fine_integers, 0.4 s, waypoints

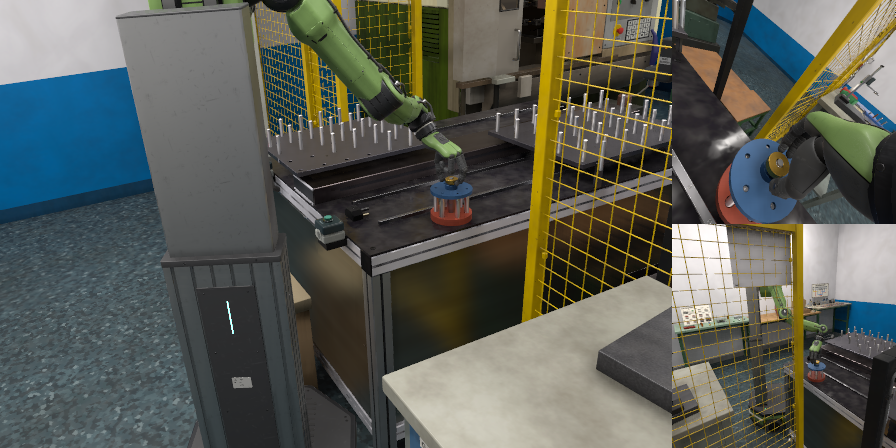R 313 -563 125, -5 -6 -100, -67 -74 8, 40, tips 15 19 124, 23 75 126, 6 74 126, -10 40 66. Base. Camera -1259 -328 747, 90 6 -43, 3 -100 -7
31252,-56278,12511,28652,-10992,-431,4025,1492,1924,12438,2342,7467,12573,620,7431,12566,-988,3986,6561,0,0,0

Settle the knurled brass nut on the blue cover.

31568,-56593,12562,30805,192,-83,4097,1544,1887,12471,2341,7478,12573,618,7372,12552,-994,4007,6510,-3,-13,-1
